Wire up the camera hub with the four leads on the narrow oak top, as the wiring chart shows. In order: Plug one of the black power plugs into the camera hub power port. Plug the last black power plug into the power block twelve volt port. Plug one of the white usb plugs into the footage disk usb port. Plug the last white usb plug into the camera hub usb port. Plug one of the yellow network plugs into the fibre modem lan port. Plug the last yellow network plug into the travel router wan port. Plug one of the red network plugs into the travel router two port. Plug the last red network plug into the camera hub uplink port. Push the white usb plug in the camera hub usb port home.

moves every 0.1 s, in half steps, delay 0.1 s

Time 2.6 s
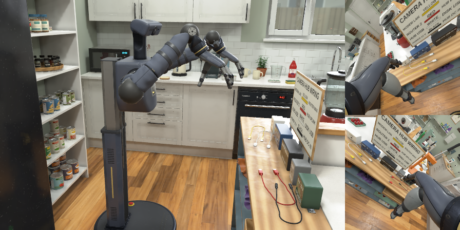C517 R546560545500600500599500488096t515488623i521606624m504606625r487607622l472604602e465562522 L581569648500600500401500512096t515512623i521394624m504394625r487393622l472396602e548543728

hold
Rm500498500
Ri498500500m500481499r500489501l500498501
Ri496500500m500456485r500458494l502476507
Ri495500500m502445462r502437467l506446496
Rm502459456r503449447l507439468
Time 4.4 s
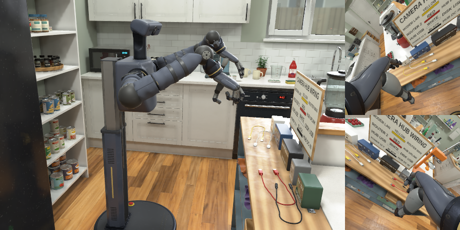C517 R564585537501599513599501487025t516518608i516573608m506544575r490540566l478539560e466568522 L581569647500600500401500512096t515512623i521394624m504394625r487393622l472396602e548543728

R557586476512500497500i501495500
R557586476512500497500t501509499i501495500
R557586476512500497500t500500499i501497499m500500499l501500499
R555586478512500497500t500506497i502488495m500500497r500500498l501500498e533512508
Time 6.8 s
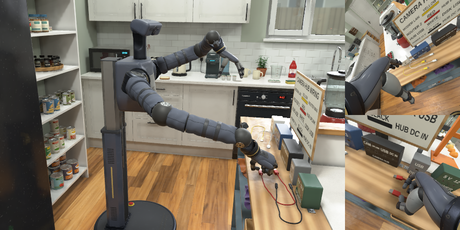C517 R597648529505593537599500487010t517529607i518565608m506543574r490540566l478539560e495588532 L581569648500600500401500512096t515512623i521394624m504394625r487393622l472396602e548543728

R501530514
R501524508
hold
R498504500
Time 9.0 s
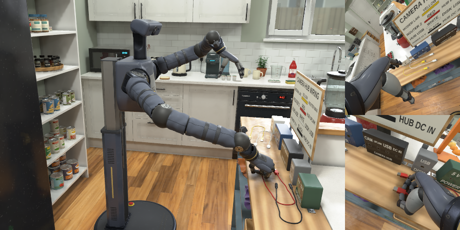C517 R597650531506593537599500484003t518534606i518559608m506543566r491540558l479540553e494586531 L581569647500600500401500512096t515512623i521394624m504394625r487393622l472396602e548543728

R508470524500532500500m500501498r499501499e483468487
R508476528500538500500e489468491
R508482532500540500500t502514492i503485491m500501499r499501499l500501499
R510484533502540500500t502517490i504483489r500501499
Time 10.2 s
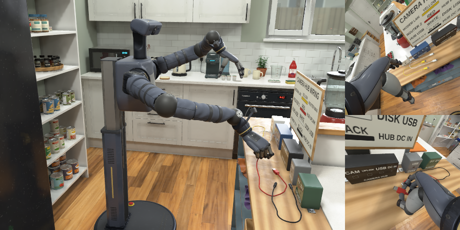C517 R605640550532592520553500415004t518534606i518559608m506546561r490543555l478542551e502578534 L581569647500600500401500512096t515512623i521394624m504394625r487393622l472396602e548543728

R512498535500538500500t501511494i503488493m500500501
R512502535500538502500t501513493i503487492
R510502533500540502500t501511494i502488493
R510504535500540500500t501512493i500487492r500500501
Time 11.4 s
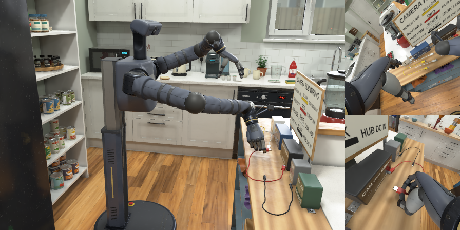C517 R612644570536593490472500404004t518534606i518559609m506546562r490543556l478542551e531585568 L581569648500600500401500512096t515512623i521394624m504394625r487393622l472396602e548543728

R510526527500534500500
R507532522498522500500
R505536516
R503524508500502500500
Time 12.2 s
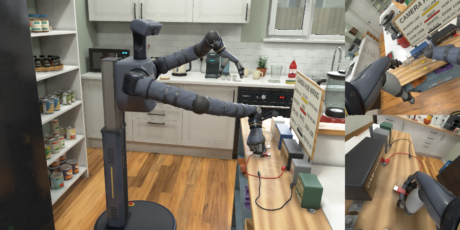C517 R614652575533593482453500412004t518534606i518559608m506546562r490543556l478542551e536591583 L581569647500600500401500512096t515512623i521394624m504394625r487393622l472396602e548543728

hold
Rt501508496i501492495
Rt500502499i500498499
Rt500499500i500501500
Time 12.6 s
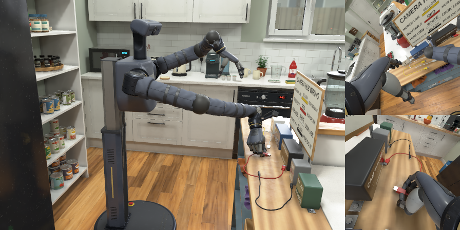C517 R614652575533593482453500412004t518534606i518559608m506546562r490543556l478542551e536591583 L581569648500600500401500512096t515512623i521394624m504394625r487393622l472396602e548543728

Rt500497500i500502500
Rt500496501i500503500
Rt500494501i500506500m500500501r500499501l500500501
Rt499494501i499507500m500499505r500498503l500498504
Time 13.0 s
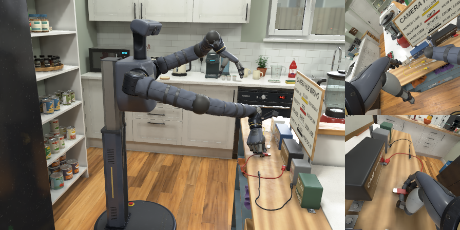C517 R614652575533593482453500412009t518530607i518562609m506546562r490543556l478542551e536591583 L581569648500600500401500512096t515512623i521394624m504394625r487393622l472396602e548543728

Rt499496499i499504499m500499506r500497505l500499503
Rt499500499m500500506r500498506l501498505
Rm500500506r500500504l500500503
Rm500499505r500500504l500500503
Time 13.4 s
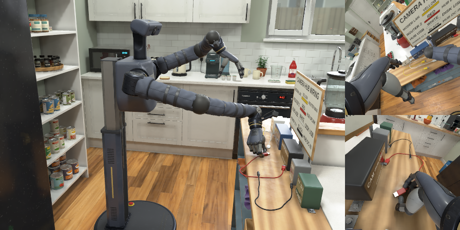C517 R614652575533593482453500412015t517526606i517567608m506545570r490540563l478540556e536591583 L581569648500600500401500512096t515512623i521394624m504394625r487393622l472396602e548543728

Rm500499504l500500502
R498492500
R498470500r500500502
R494454502500494500500l501500501
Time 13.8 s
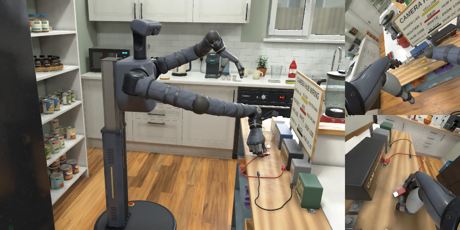C517 R614651576533593482453500412014t517527606i517567608m506544574r490540565l478540558e536589581 L581569648500600500401500512096t515512623i521394624m504394625r487393622l472396602e548543728

R477456514502480504500e486472443
R461466521502468506500e477470425
R453472521503464508500l500499501
R453472521503462508500
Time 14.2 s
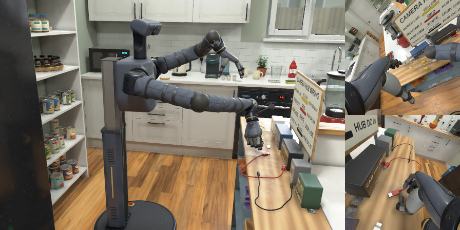C517 R607641579533594490471500404014t517527606i517567608m506544574r490540566l479539559e531584567 L581569648500600500401500512096t515512623i521394624m504394625r487393622l472396602e548543728

R455470523503462508500
R457472523503462510500
R457472523501462510500
R459472523501462508500
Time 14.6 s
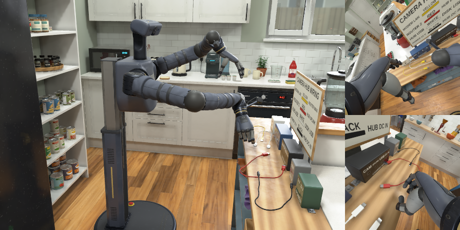C517 R597635585529596500500500400014t517527606i517567608m506544574r490540566l479539560e525580556 L581569648500600500401500512096t515512623i521394624m504394625r487393622l472396602e548543728

R459472521501462508500e476474466
R459472521499460508500
R461472521499460508500
R461474521499462508500
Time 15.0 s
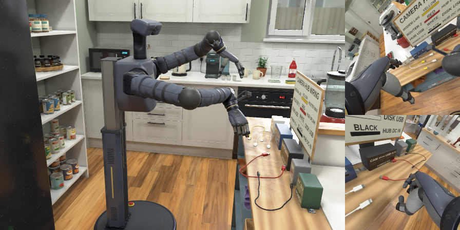C517 R589630589523597506525499403014t517527606i517567608m506544574r490540566l479539560e520575549 L581569647500600500401500512096t515512623i521394624m504394625r487393622l472396602e548543728

R461472523499462508500
R461474523497462508500
R461476521496462506500
R461478521496462506500e477482479
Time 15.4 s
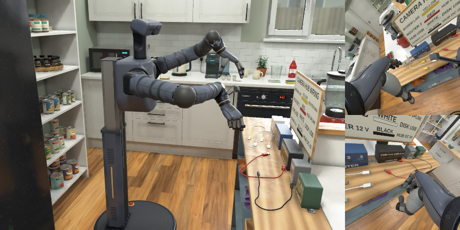C517 R581624593516598509551500414014t517527606i517567608m506544574r490540566l479539560e514572543 L581569648500600500401500512096t515512623i521394624m504394625r487393622l472396602e548543728

R461478521496462506500e477476481
R463478520494462506500e479480483
R463480520494462506500
R463480520494462506500
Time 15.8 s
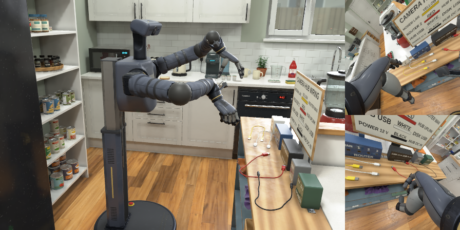C517 R571619598508599509576500435014t517527606i517567608m506544574r490540566l479539560e510568539 L581568648500600500401500512096t515512623i521394624m504394625r487393622l472396602e548543728

R461482521494462504500
R461484523494462504500
R461490521494462504500
R463492520494462504500
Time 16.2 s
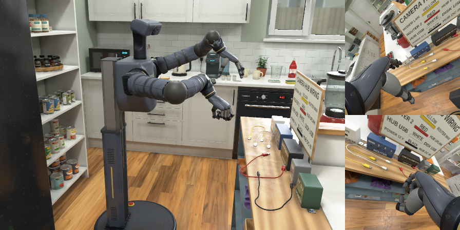C517 R564616602503600506590500456014t517527606i517567608m506544574r490540566l479539560e505566536 L581569647500600500401500512096t515512623i521394624m504394625r487393622l472396602e548543728

R463496520492462503500
R465502520494464502500
R471506518496472502500e487494493
R479506511496482500500
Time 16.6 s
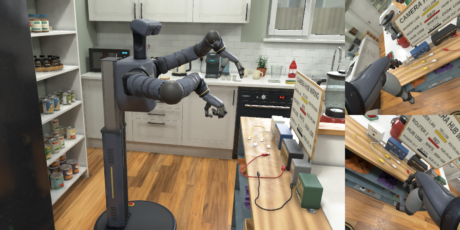C517 R555616607500600501599500483014t517527606i517567608m506544574r490540566l479539560e502566534 L581569648500600500401500512096t515512623i521394624m504394625r487393622l472396602e548543728

R490504505498490500500
hold
R500500500
hold
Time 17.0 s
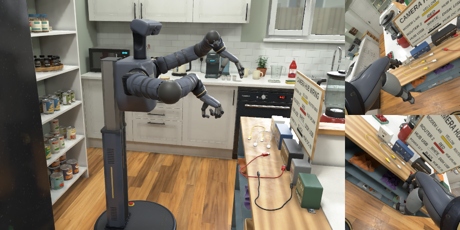C517 R554617607500600500599500488014t517527606i517567608m506544574r490540566l479539560e501566534 L581569647500600500401500512096t515512623i521394624m504394625r487393622l472396602e548543728

R500498500 L500498500
R500490500e500492500 L500490500e500492500
R500478500e500478500 L498478500e500478500
R500466500e502464500 L498466500e500464500
R498454500e502456500 L498454500e500456500
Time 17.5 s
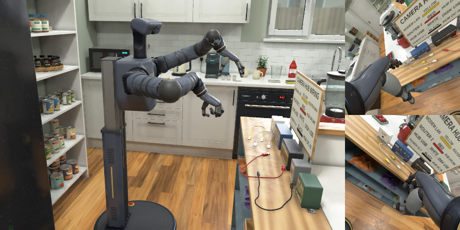C517 R554614607500600500599500488014t517527606i517567608m506544574r490540566l479539560e501561534 L581565647500600500401500512096t515512623i521394624m504394625r487393622l472396602e548539728

R498444502e500450500 L500444502e498450498
R500448500e500452500 L500448500e498454498
R500454500e500458500 L500456500e500458498
R500458500e500460500 L500458500e500458500
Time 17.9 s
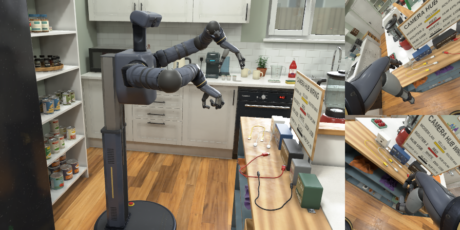C517 R554601607500600500599500488014t517527606i517567608m506544574r490540566l479539560e501551534 L581553648500600500401500512096t515512623i521394624m504394625r487393622l472396602e548529728

R500460500e502458500 L500458500e500458500
R500456500e502456500 L500456500e500456500
R500454500e500454500 L498454500e500456500
R500458500e500456500 L498458502e500458500
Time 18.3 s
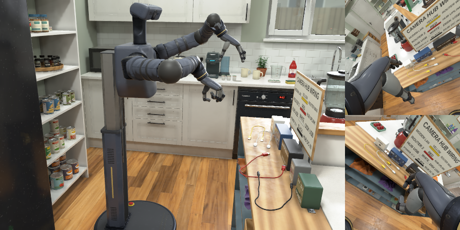C517 R554593607500600500599500488014t517527606i517567608m506544574r490540566l479539560e501542534 L581545647500600500401500512096t515512623i521394624m504394625r487393622l472396602e548519728

R500460500e502460500 L500460500e500460502
R500458500e502458500 L500458500e500456500
R500458500e502456500 L500458500e500456500
R498464500e502458500 L500464500e500460502
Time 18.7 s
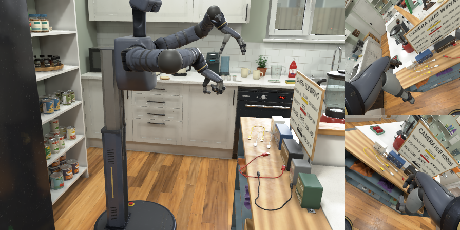C517 R554583607500600500599500488014t517527606i517567608m506544574r490540566l479539560e501532534 L581535647500600500401500512096t515512623i521394624m504394625r487393622l472396602e548510728

R498476502e502470500 L500476500e502470502
hold
hold
hold
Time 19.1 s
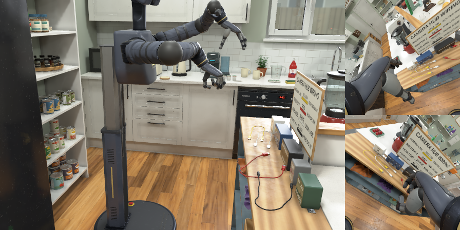C517 R554580607500600500599500488014t517527606i517567608m506544574r490540566l479539560e501529534 L581532648500600500401500512096t515512623i521394624m504394625r487393622l472396602e548506728

hold
hold
B501500500
B507500499
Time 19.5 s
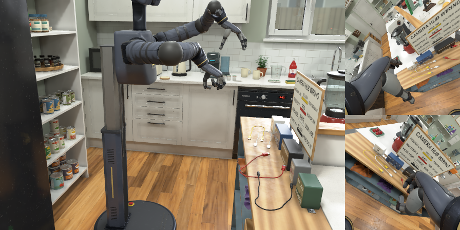C517 R554580607500600500599500488014t517527606i517567608m506544574r490540566l479539560e502529534 L581532647500600500401500512096t515512623i521394624m504394625r487393622l472396602e548506728

B520500497
L506502500 B534500495
R514504497 B545500493
B553500491
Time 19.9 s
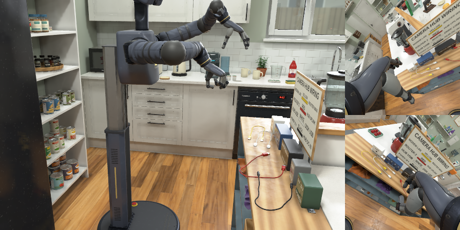C517 R562579605501600500599499487014t517527606i517567608m506544574r490540566l479539560e513529531 L589531645501600500401501513096t515512623i521394624m504394625r487393622l472396602e562506725

B558499490
B558499490
B554499492
B546500494
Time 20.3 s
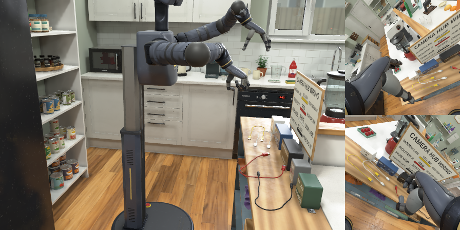C517 R587580598500600500599500484014t517527606i517567608m506544574r490540566l479539560e533529526 L615532637500600500401500516096t515512623i521394624m504394625r487393622l472396602e588506719

B535500496
B521500497
hold
hold
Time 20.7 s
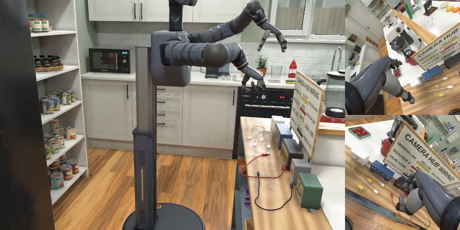C517 R600580595500600500598501483014t517527606i517567608m506544574r490540566l479539560e542529524 L629532634499600500402499517096t515512623i521394624m504394625r487393622l472396602e598506716

hold
hold
hold
hold
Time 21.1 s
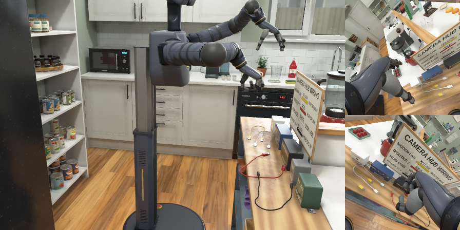C517 R597579595501600500598499483014t517527606i517567608m506544574r490540566l479539560e541529524 L626531634501600500402501517096t515512623i521394624m504394625r487393622l472396602e598506716

hold
hold
hold
hold
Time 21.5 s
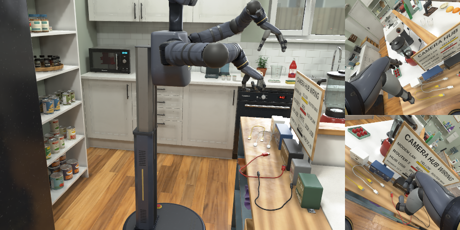C517 R598580595500600500598500483014t517527606i517567608m506544574r490540566l479539560e541529524 L627532634500600500402500517096t515512623i521394624m504394625r487393622l472396602e598506716

hold
Re502528500
Re504554498
Re502564500
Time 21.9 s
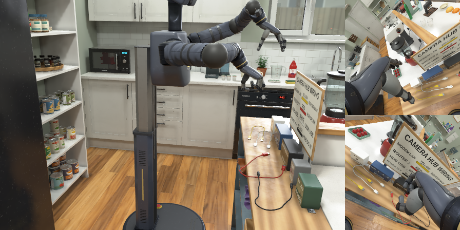C517 R598580595500600500598500483014t517527606i517567608m506544574r490540566l479539560e542534524 L627532634500600500402500517096t515512623i521394624m504394625r487393622l472396602e598506716

Re504562506
Re505564508
Re505564512
Re505564516
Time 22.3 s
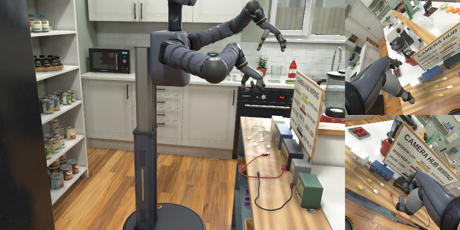C517 R598580595500600501598500483014t517527606i517567608m506544574r490540566l479539560e543548526 L627532634500600500402500517096t515512623i521394624m504394625r487393622l472396602e598506716

Re505564520
Re506568524
Re506568528
Re506568534
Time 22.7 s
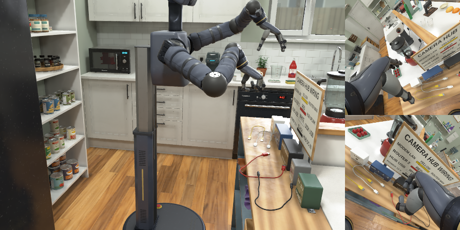C517 R598580595500600501598500483014t517527606i517567608m506544574r490540566l479539560e543562530 L627532634500600500402500517096t515512623i521394624m504394625r487393622l472396602e598506716

Re504568538
Re505568542
Re504548534
hold
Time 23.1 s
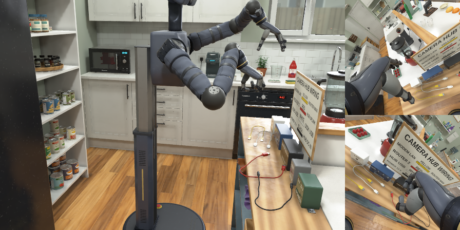C517 R598580595500600501598500483014t517527606i517567608m506544574r490540566l479539560e544575538 L627532634500600500402500517096t515512623i521394624m504394625r487393622l472396602e598506716

hold
hold
R499512482502500500500i500499500e474490476
R497526460504500500500t501506498i501494497m500500499r500500498l500501499e443482452
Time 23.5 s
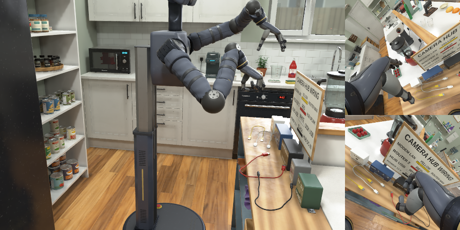C517 R598580595500600501598500483014t517527606i517567608m506544574r490540566l479539560e542575536 L627532634500600500402500517096t515512623i521394624m504394625r487393622l472396602e598506716

R494540438506500498500t500503500i500497500m500500501r500500499l500501500e408482440
R491550422510502497500t501506498i501494498m500500499l500500499
R490558414512502497500t501513495i502488495m500500497r500500497l500500498e377484452
R492560414512502497500t500499500i500499500m500500501r500500501l500499500e381476460
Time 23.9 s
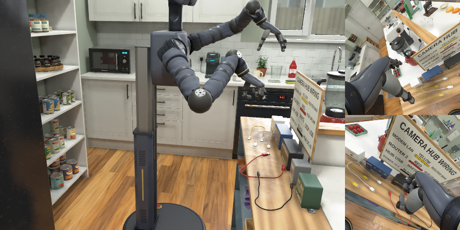C517 R597591579501600507598500482002t518535604i519559605m506544572r490540565l478539558e520572524 L627532634500600500402500517096t515512623i521394624m504394625r487393622l472396602e598506716

R494560416510500497500t501504499i501495499m500500499r500500499l501500499
R494560416510500497500t499493504i498507504m500500502r500500502l500500502
R495562418510502497500m500500501l500500501
R495562418512502497500i499506502m500500502
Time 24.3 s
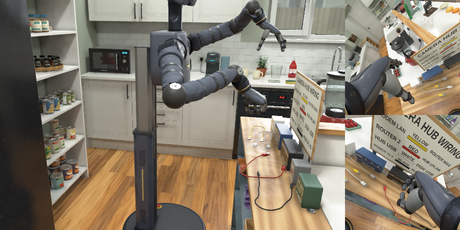C517 R596603563502599514598500481002t518534605i518560606m506543573r490540565l479539559e500561518 L627532634500600500402500517096t515512623i521394624m504394625r487393622l472396602e598506716

R493564418512502497500
R495564418510502495500t500499500
R495566420510502495500
R495568422510502497500
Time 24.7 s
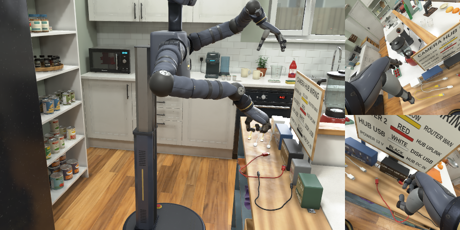C517 R595617546504598522598500480008t517531606i518564608m506544574r490540566l478539559e493552516 L627532634500600500402500517096t515512623i521394624m504394625r487393622l472396602e598506716

R495570424510502497500
R495572426510500497500
R493574430510500497500
R494572436508502497500
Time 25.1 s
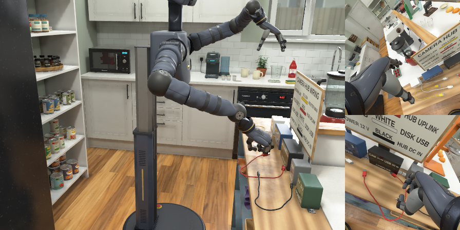C517 R594632530506595529598500480008t517531606i518564608m506544574r490540566l478539559e493557517 L627532634500600500402500517096t515512623i521394624m504394625r487393622l472396602e598506716

R495560452506502498500
R498544468
R499524484
R500506496500500500500
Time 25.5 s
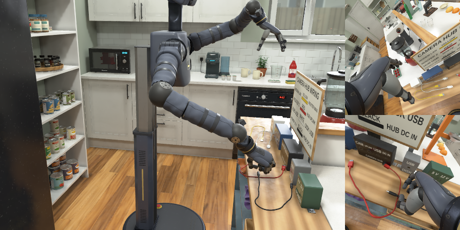C517 R593644520507594533598500479008t517531606i518564608m506544574r490540566l478539559e494566520 L627532634500600500402500517096t515512623i521394624m504394625r487393622l472396602e598506716

hold
hold
R503508514
R506518526
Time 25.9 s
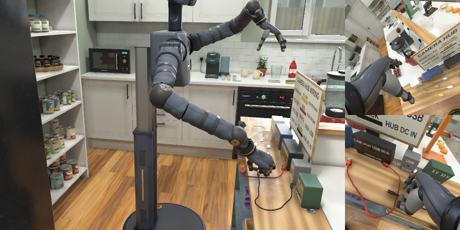C517 R593644521507594533598500479008t517531606i518564608m506544574r490540566l478539559e494567520 L627532634500600500402500517096t515512623i521394624m504394625r487393622l472396602e598506716

R506526530
R504530524
R503530516498500500500
R501526508
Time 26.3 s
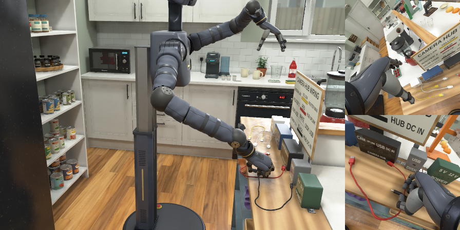C517 R594650526507594533598500479008t517531606i518564608m506544574r490540566l478539559e495571522 L627532634500600500402500517096t515512623i521394624m504394625r487393622l472396602e598506716

R500514504
hold
hold
Rt500504500i500496500
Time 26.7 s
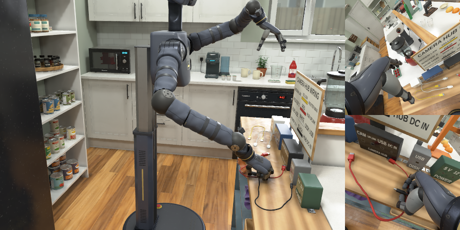C517 R594652527507594533598500479008t517531606i518564608m506544574r490540566l478539559e496572523 L627532634500600500402500517096t515512623i521394624m504394625r487393622l472396602e598506716

R500502500t500505500i500495500
hold
Ri501495500
Ri501495500
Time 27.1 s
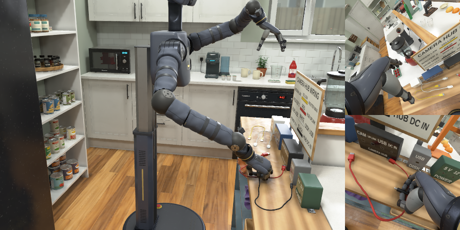C517 R594652527507594533598500479001t518535606i518558608m506544574r490540566l478539559e496573523 L627532634500600500402500517096t515512623i521394624m504394625r487393622l472396602e598506716

Rt500501499i500496498
Rt501511493i502488492m500500497r500500498l501501498
Rt503521486i504481485r500500497
Rt503518489i504484489m500500497l501500497
